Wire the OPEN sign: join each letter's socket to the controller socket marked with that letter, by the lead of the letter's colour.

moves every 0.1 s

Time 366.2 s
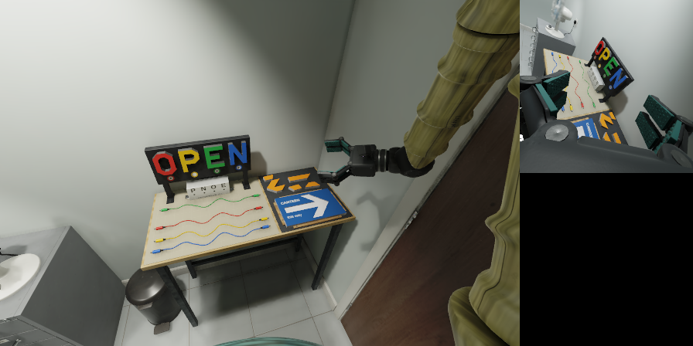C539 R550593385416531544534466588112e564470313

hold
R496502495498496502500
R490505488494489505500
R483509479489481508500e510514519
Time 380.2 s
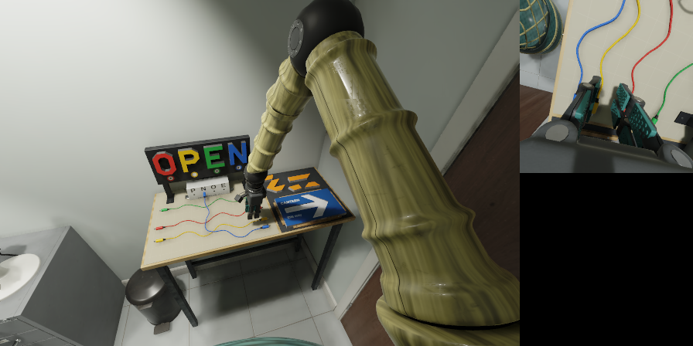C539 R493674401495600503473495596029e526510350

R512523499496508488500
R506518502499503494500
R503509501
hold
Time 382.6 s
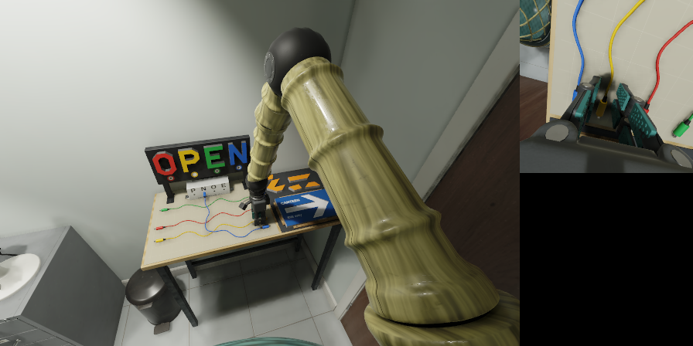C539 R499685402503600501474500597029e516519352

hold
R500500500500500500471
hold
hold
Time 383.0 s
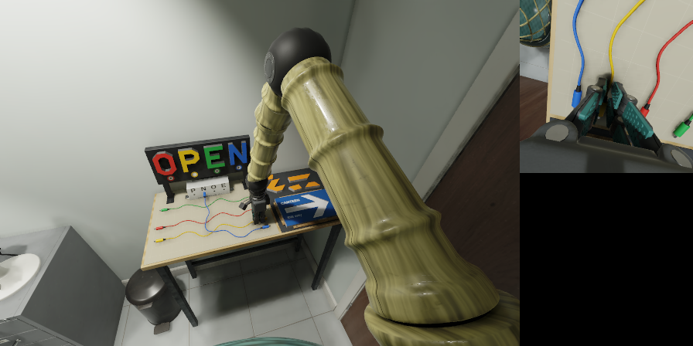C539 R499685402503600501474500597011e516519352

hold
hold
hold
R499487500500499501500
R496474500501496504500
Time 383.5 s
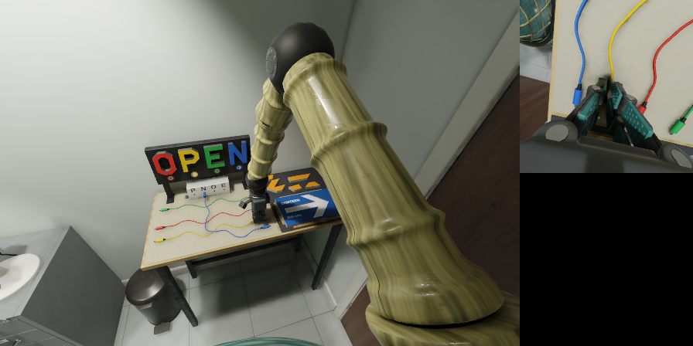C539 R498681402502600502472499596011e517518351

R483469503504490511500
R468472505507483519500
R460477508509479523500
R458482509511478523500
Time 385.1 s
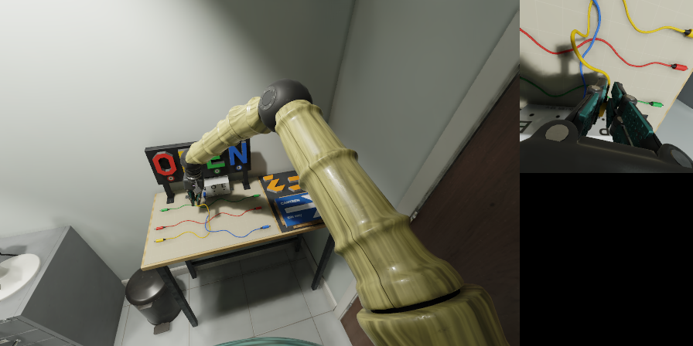C539 R425671418491600502402491480011e514541361

R483522514501490487500
R493520512501496494500
R500511507
R501504501501500500500
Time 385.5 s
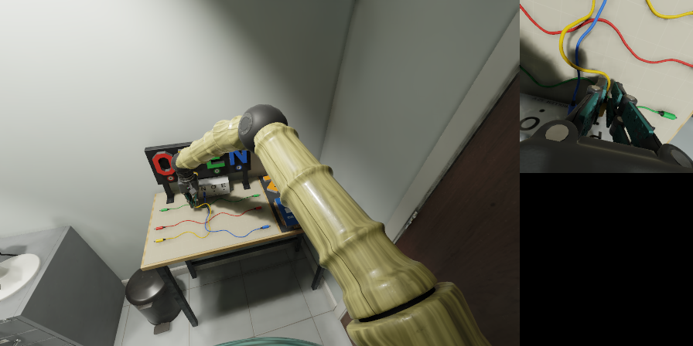C539 R421678422500600502403500474011e501554359

hold
hold
R498500504
R497500508
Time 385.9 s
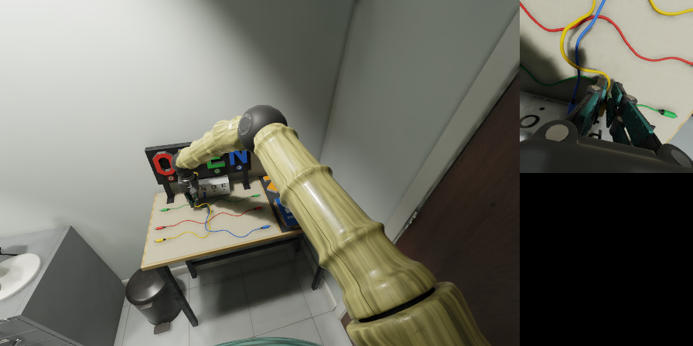C539 R421678423500600503403500474011e501554360

R497500508
R498500507
R498500507
R498499508501500501500
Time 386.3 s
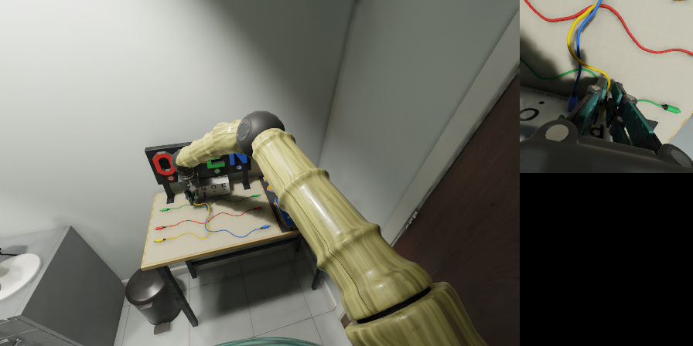C539 R420678426500600502403500474011e500558360

R498499509
R498499510
R498499508
hold
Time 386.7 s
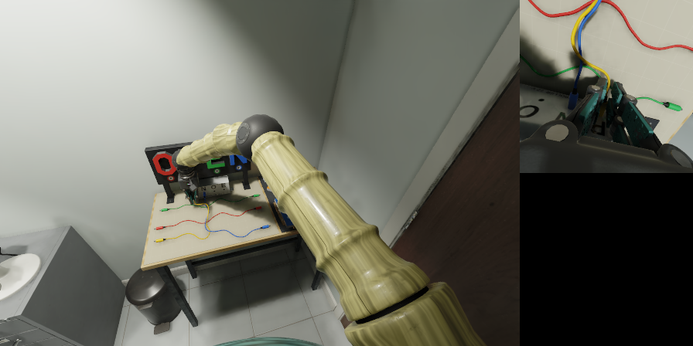C538 R419678428499600502403500474011e499560360

R499500504
R500499502
R500499500
R500499499
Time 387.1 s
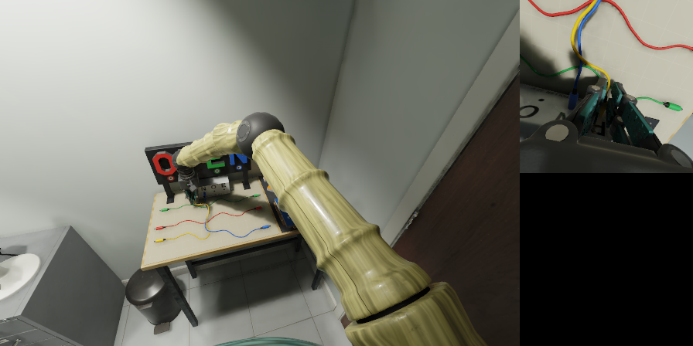C539 R420678427499600503403500474011e500558360

hold
hold
R500499499500500500519
hold
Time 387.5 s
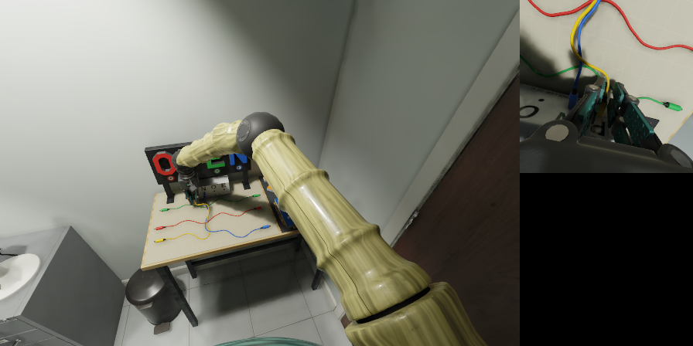C539 R420678427499600503403500474025e500558360

hold
hold
R500494498500501500500
R501482496500501501500
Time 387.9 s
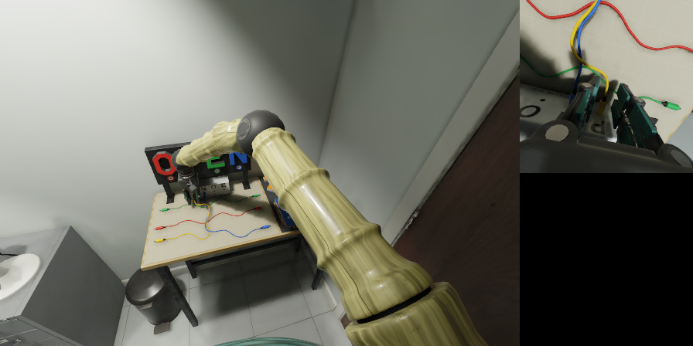C539 R420676426499600503403499475030e500557359

R509474493500506508500e527470506
R523474491499514518500
R535481492498519524500
R539489493496522526500
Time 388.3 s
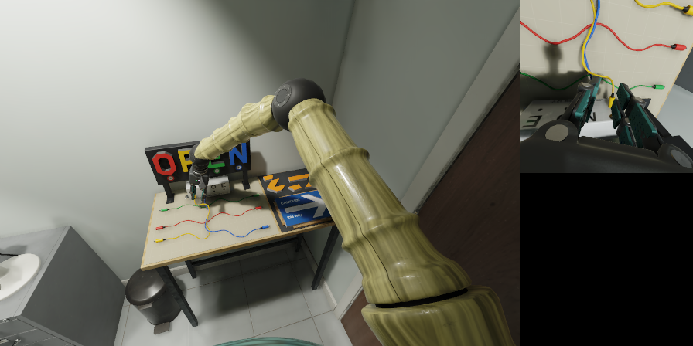C539 R430666423473596505404473497030e520541363

R538497494494523524500
R538501495492523523500
R542502494490525519500
R546502494488527514500
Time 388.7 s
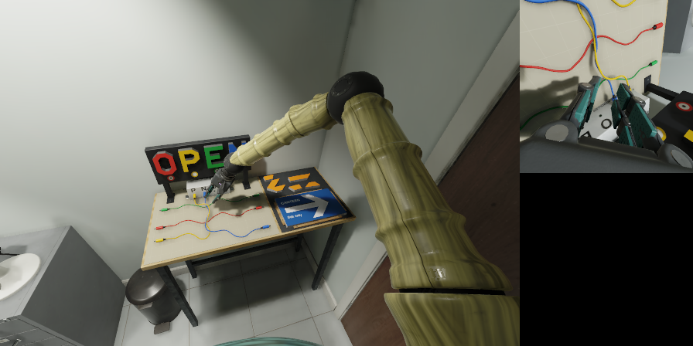C539 R448666420447584510423447535030e552539366

R546502494486528506500
R544504493485527497500
R541503494485526490500e478462486
R540504494486525484500e455458482
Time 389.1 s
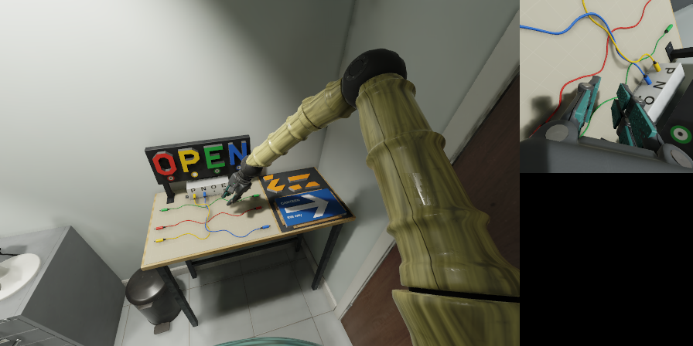C539 R468668418457589512443463573030e557528363

R540505495487524479500e437461479
R540506496488523477500e427471478
R536511497490521477500e425486481
R530518499492518478500e429504486
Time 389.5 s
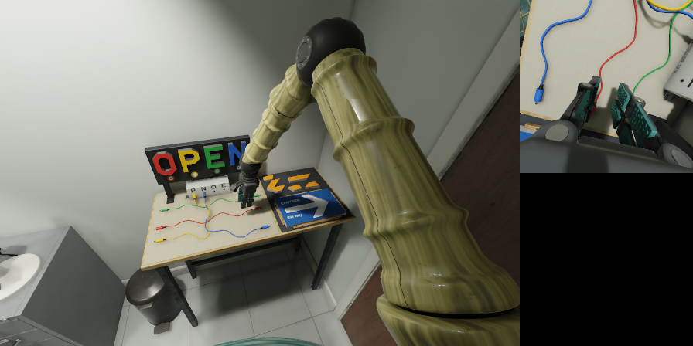C538 R485672416490599505465492593030e530516355

R521522500494513482500e444516493
R511522501497507489500
R505516502
hold
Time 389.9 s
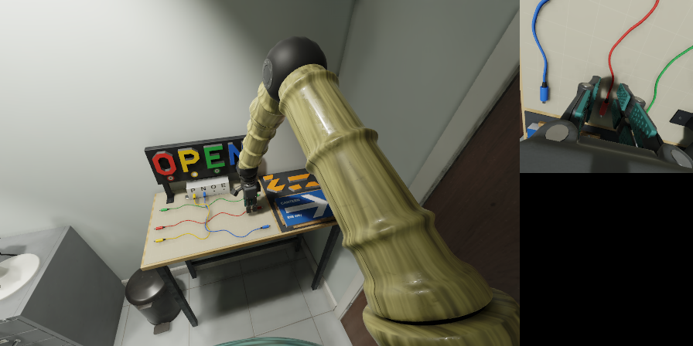C539 R489680416503600501473500596030e515522354

R500501500500500499500
hold
hold
hold
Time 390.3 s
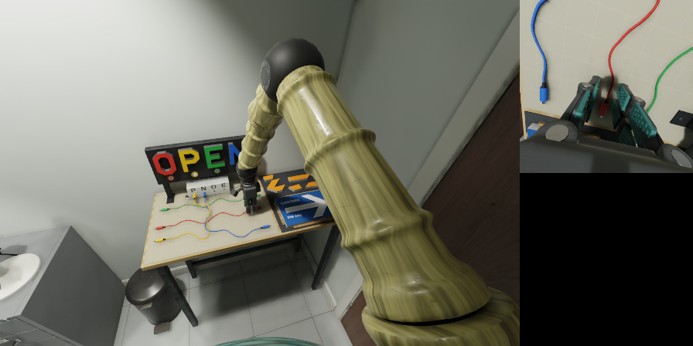C539 R489680417504600501473500596030e514523354

R505506504
R508512507
R508513507
R506510504
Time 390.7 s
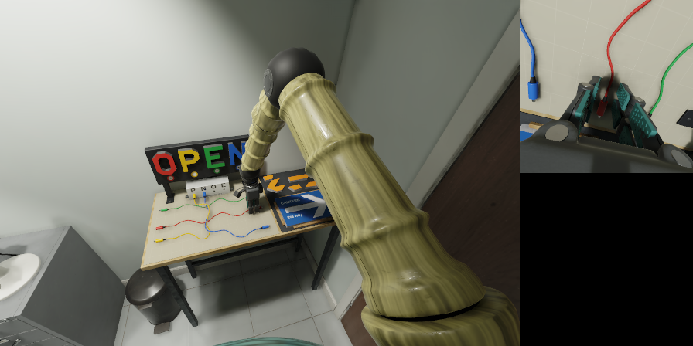C539 R492684419504600501473500596030e516527356

R503505501500500501500
R501501500500500500469
hold
R500501500500500500500
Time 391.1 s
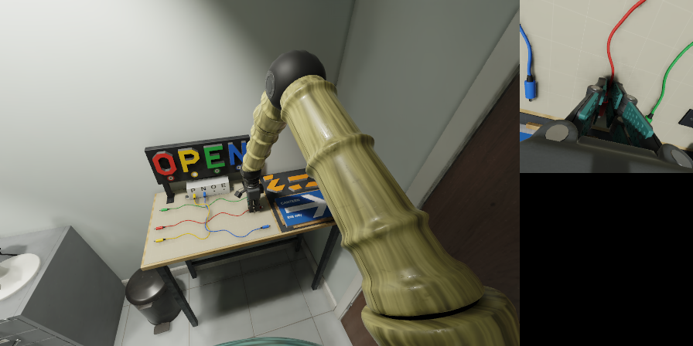C539 R493685419503600501473500596011e517528357

hold
R500501499
hold
hold
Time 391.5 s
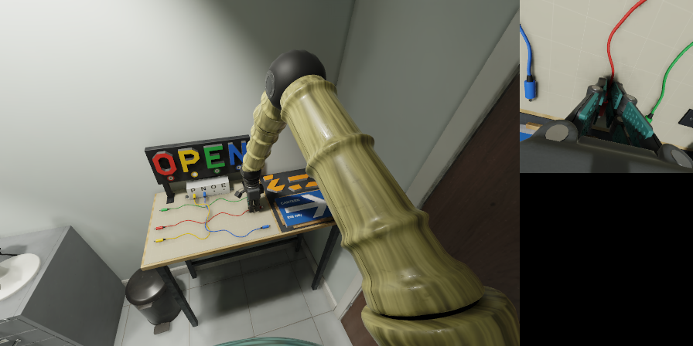C539 R493685420503600501473500596011e517528357

R499488499500498502500
R497475500502495505500
R490469501505488513500
R481471501508480520500e565482506
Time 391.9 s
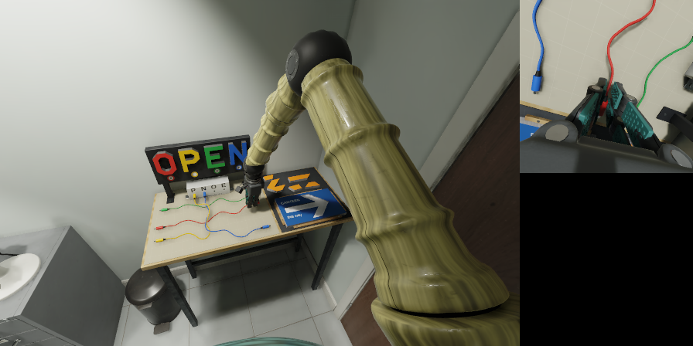C538 R490675420490599506461490592011e527521356

R475476503510476522500
R472481504512475521500
R468485503513473518500
R466486503515471515500
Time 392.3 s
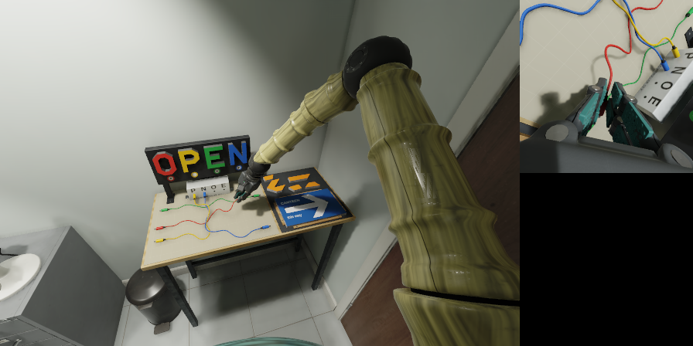C539 R476668421459590513435461566011e555523360

R464489504515470508500
R462494504514469500500
R461500502512469491500
R462503502510471484500
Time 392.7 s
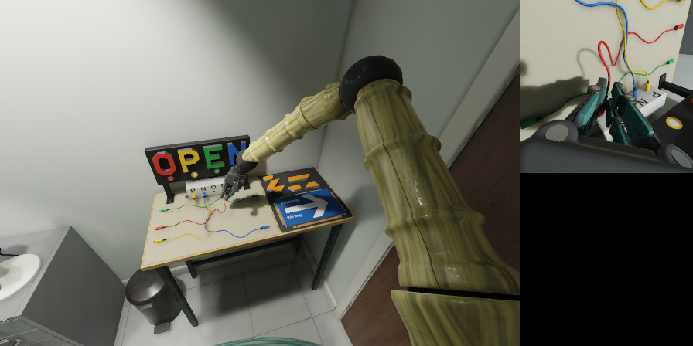C539 R460666422458590509412457521011e557531364

R465507502507473478500
R468511504504474475500
R475517508502477476500
R482521511501480479500
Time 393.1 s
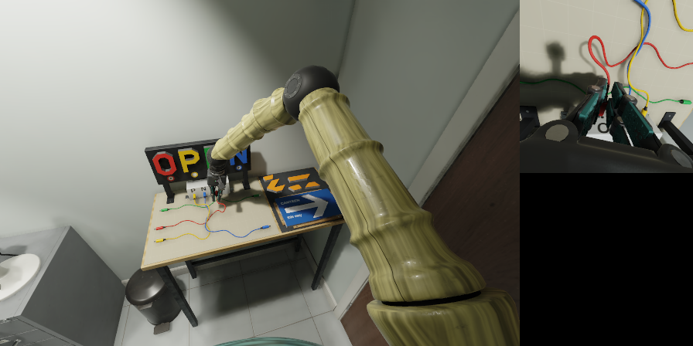C539 R448671425489599503402489483011e527535362

R489522512501487485500
R495519511501494492500
R498512507
hold
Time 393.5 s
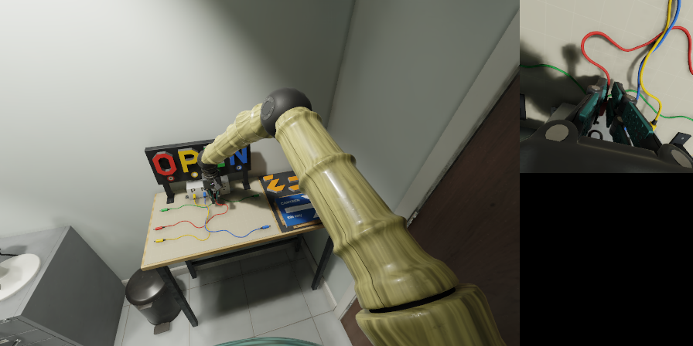C539 R445678429499600503403500474011e514546362

hold
R501499500500500500500
hold
hold
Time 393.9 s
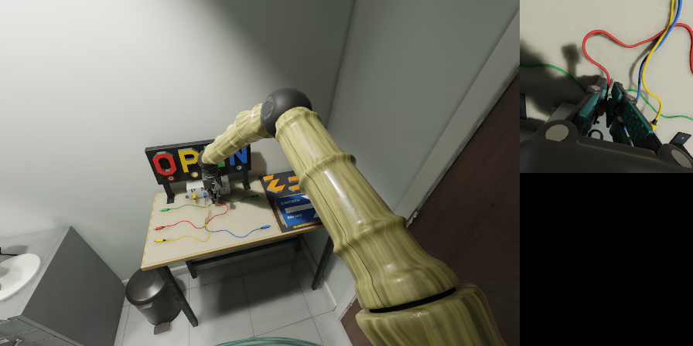C539 R445678429499600503403500474011e514546362

R499500503
R498499506
R498500507
R498501507
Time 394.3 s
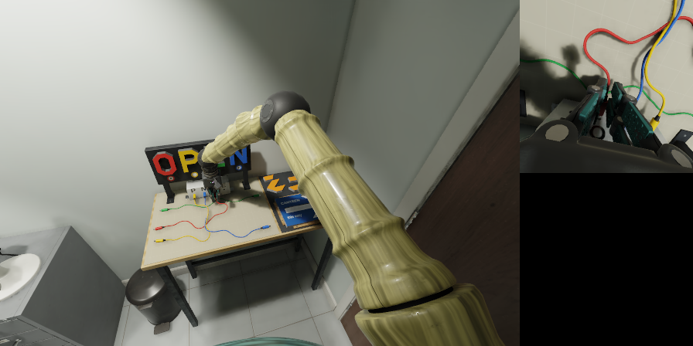C539 R445678432499600503403500474011e514547363

R498500507
R498499507
R498499510
R498499511
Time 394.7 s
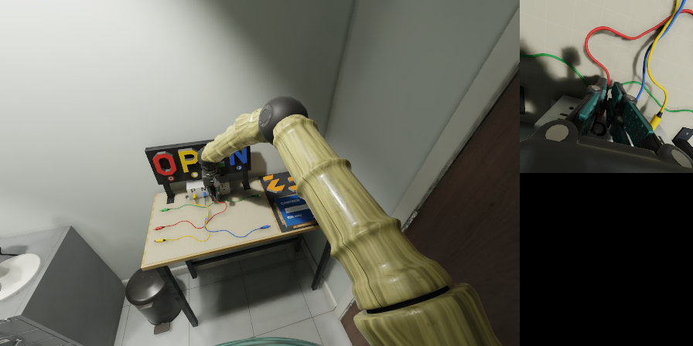C538 R444678434499600502403500474011e513551364

R499499510
R499500508
R500500505
R500500503
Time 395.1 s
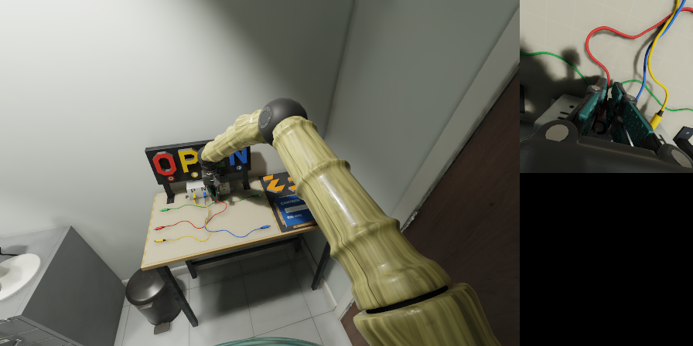C538 R444678435499600502403500474011e513552364

R501500501
R501500500
hold
R501499500
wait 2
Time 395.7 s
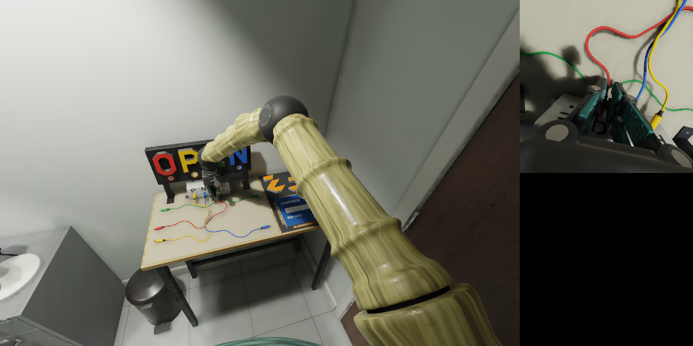C539 R444678434499600503404500474011e513550363

R501499500501501500518
hold
hold
R500500499
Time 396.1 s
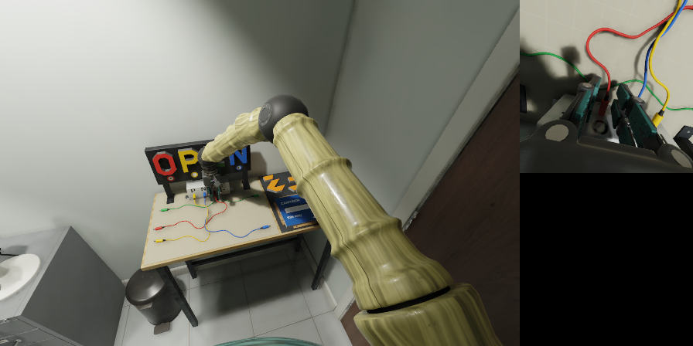C539 R444678434499600503403500475029e513550363

R500496498500499500500e504498501
R500484495501498501500
R496474492504494505500
R486473487510486512500
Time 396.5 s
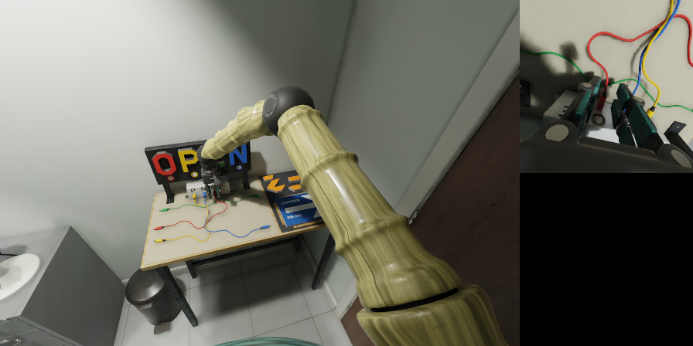C539 R443672432495600506405498470029e516543362

R477480483515479517500
R471489482517475518500
R467497483517474516500
R465502485518472512500
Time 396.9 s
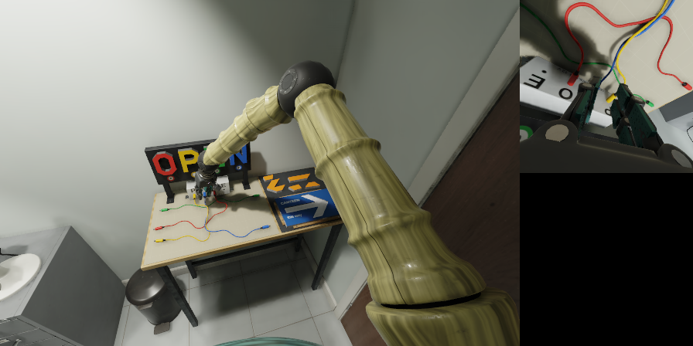C539 R431667425466591523423488437029e523533361

R462502487518471506500
R460503490515470499500e497521507
R460504494511469492500
R463505500507471485500
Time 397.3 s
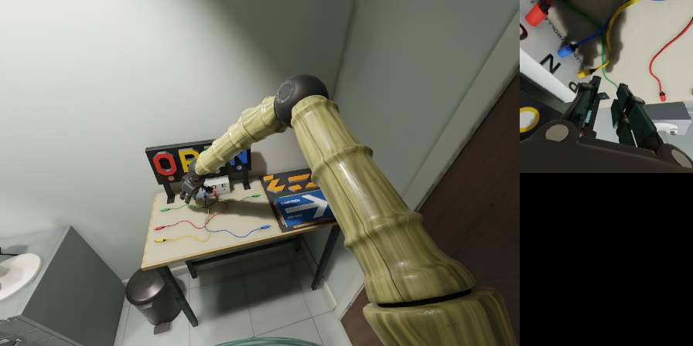C538 R415668421456587524460505408029e523542364

R465505502504473480500
R465506501500474477500
R467510500497476476500
R474518500495480478500
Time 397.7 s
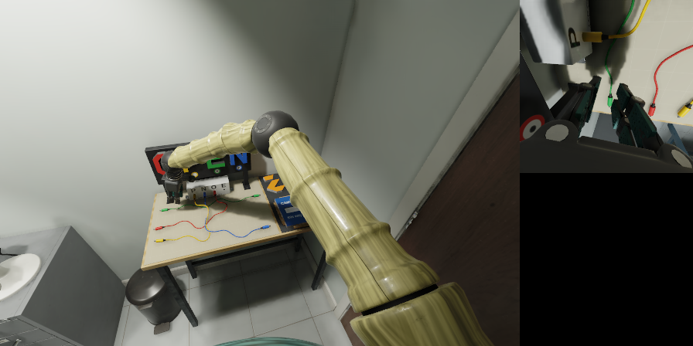C538 R400671422480597510503511401029e506562363

R482523498495484483500
R490523497497490490500
R495518498500496496500
hold
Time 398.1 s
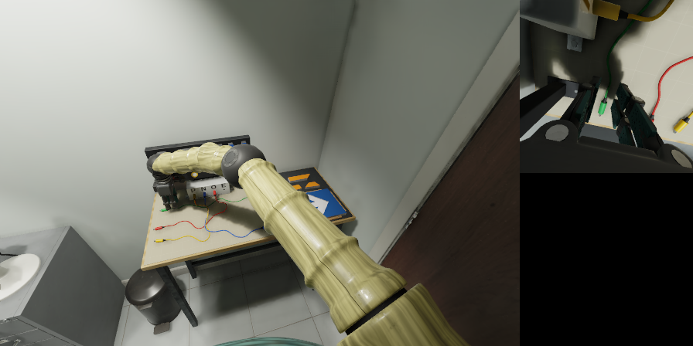C539 R394680421496600503521503402029e489578356

R500502500
hold
hold
R495505498500499499500
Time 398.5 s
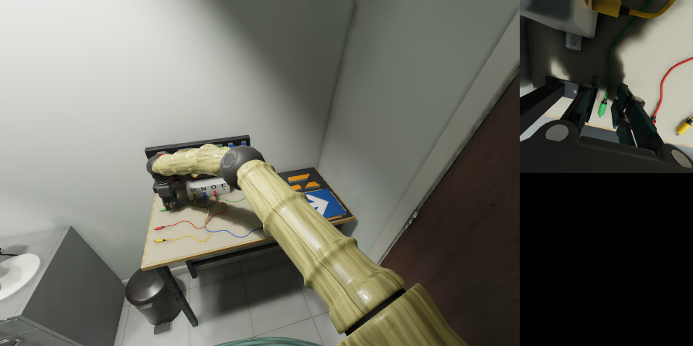C539 R394681421496600503520504402029e489578356

R490511496499498499500
R489513495
R492510496
R497504498
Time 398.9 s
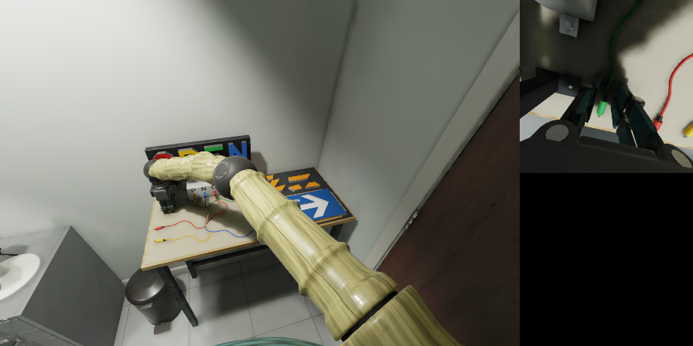C539 R390685419497600502522503403029e484585353

R500501499501500501470
hold
R500501501500500500500
R499501501
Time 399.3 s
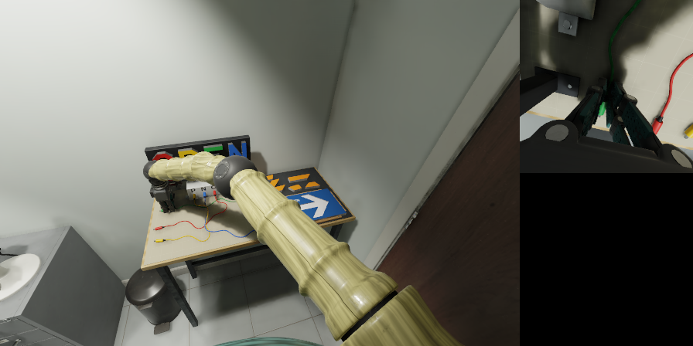C539 R390685419496600503522504403011e484584353

hold
hold
R500488499501501501500
R502475500502504502500e515473509
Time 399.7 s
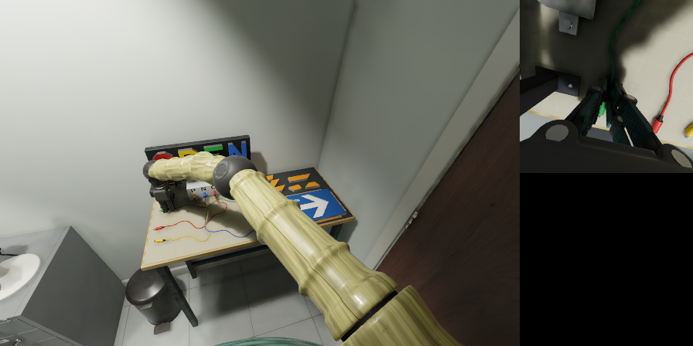C539 R390684419496600503522504402011e485582353

R513470502504509505500e530458516
R525474503507514508500e541447519
R532476504508518510500
R538479505508522513500
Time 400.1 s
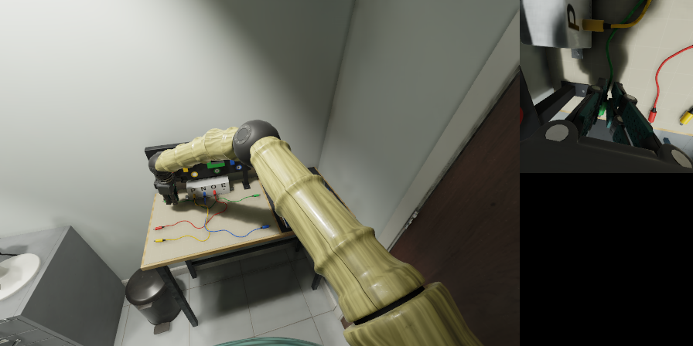C539 R399672420487598515501516401011e500560360

R543483505507526514500
R547486504505528514500
R548489505502530513500e513449488
R549493505497531510500
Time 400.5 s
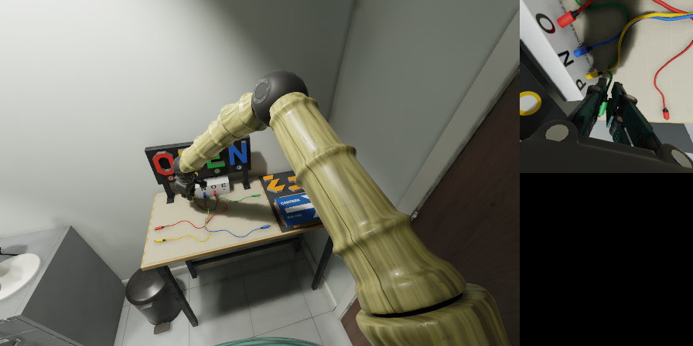C539 R419666422476592532456519412011e510534357

R549497505492531507500
R549500505488530503500
R549503505485529500500
R549507506483528497500e534512515
